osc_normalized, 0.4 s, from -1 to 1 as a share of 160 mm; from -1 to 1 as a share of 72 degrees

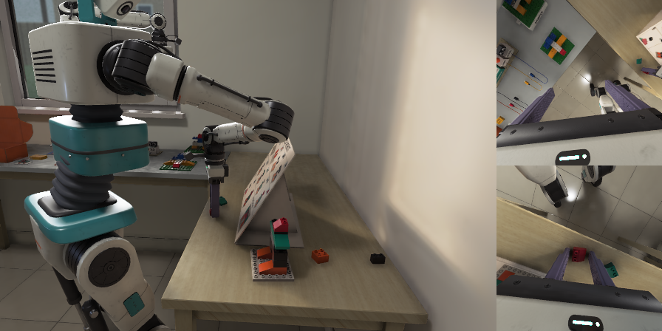R 347 -117 14, 0 0 -100, 56 83 0, 48. L 436 339 396, 0 0 -100, 0 -100 0, 128. Base. Camera -270 -864 445, 69 67 -27, 70 -72 3

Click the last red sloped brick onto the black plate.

[-0.003, -0.002, 0.041, 0.000, 0.000, 0.000, 1.00, 0.000, 0.000, 0.000, 0.000, 0.000, 0.000, -1.00, 0.000, 0.000, 0.000]
